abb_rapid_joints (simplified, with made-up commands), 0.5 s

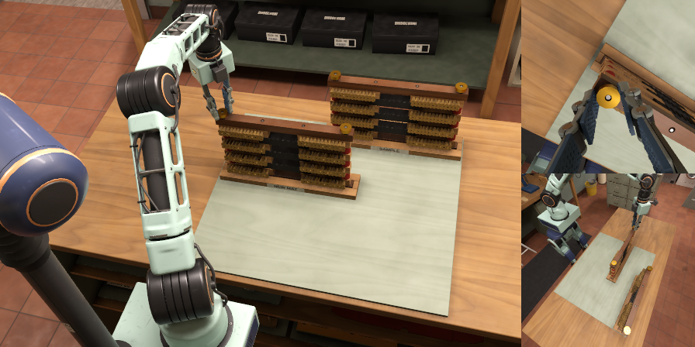R joints -25 42 -20 69 15 71 -43, 617 139 1086, 0 0 -100, 74 -67 0, 29. Torso joints 429. Base. Camera -403 -382 2131, 60 26 -76, 27 -96 -11
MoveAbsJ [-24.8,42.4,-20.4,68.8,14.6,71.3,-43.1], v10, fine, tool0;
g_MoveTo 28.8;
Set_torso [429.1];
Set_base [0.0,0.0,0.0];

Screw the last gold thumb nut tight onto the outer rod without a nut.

MoveAbsJ [-32.0,45.3,-34.3,68.0,24.6,74.2,17.7], v150, fine, tool0;
g_MoveTo 18.4;
Set_base [-0.1,0.1,0.0];
